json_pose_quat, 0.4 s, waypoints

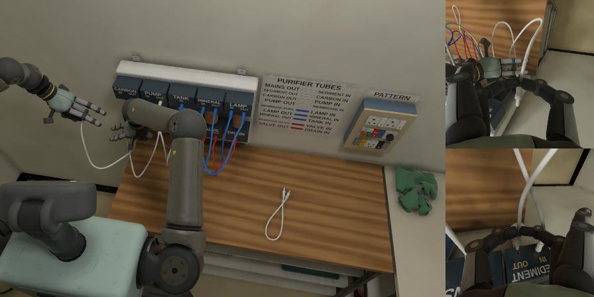R 611 98 207, 19 24 -95, -13 97 22, 1, tips 0 -12 130, 23 95 136, 0 7 132, -23 98 133. L 536 231 390, 8 -43 -90, 8 90 -42, 0, tips 0 11 129, 23 -78 145, 0 -7 132, -23 -79 145. Base. Camera -130 -362 1329, 56 8 -83, 16 -99 2
{"right": {"position": [0.611, 0.098, 0.207], "rotation": [0.100, -0.053, 0.987, 0.116], "gripper": 0.001, "thumb": [0.000, -0.012, 0.130], "index": [0.023, 0.095, 0.136], "middle": [0.000, 0.007, 0.132], "ring": [-0.023, 0.098, 0.133]}, "left": {"position": [0.536, 0.231, 0.390], "rotation": [0.050, 0.029, 0.974, -0.217], "gripper": 0.000, "thumb": [0.000, 0.011, 0.129], "index": [0.023, -0.078, 0.145], "middle": [0.000, -0.007, 0.132], "ring": [-0.023, -0.079, 0.145]}, "base": [0.000, 0.000, 0.000]}

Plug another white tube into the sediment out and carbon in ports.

{"right": {"position": [0.617, 0.097, 0.211], "gripper": 0.000, "thumb": [0.000, -0.007, 0.127], "index": [0.023, 0.098, 0.133], "middle": [0.000, 0.000, 0.128]}, "left": {"position": [0.535, 0.232, 0.391], "rotation": [0.049, 0.033, 0.975, -0.216], "thumb": [0.000, 0.001, 0.122], "middle": [0.000, 0.010, 0.120]}}
